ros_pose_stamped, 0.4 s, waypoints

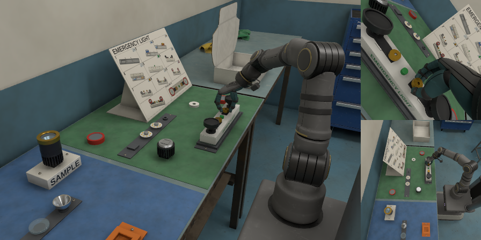R 368 -269 843, -1 0 -100, 98 20 -1, 18, tips 11 24 104, 20 54 104, 6 55 105. Base. Camera 59 757 1357, 38 -80 -47, -90 -44 1
pose: {position: {x: 0.3683, y: -0.2689, z: 0.8433}, orientation: {x: -0.631, y: -0.775, z: 0.003, w: 0.002}}
gripper: {position: 0.0183}
thumb: {thumb_x: 0.0114, thumb_y: 0.0238, thumb_z: 0.1043}
index: {index_x: 0.0201, index_y: 0.0543, index_z: 0.1044}
middle: {middle_x: 0.0056, middle_y: 0.0550, middle_z: 0.1050}
base: {forward: 0.0000, left: 0.0000, turn_left: 0.000}

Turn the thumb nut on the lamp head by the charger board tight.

pose: {position: {x: 0.3674, y: -0.2690, z: 0.8439}, orientation: {x: -0.929, y: -0.371, z: -0.001, w: -0.001}}
gripper: {position: 0.0028}
thumb: {thumb_x: 0.0146, thumb_y: 0.0369, thumb_z: 0.1007}
index: {index_x: 0.0191, index_y: 0.0504, index_z: 0.1035}
middle: {middle_x: 0.0046, middle_y: 0.0491, middle_z: 0.1030}
base: {forward: 0.0002, left: -0.0001, turn_left: 0.000}
